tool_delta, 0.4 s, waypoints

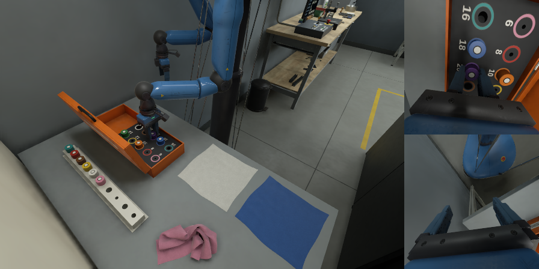R -205 569 1099, 0 100 0, 43 0 -90, 94. L -205 628 659, 0 100 0, -63 0 -77, 31. Base. Camera 701, 3 69 73, 100 -4 0

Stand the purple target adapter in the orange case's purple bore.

R500500500 L500500500500500500516 B500500500
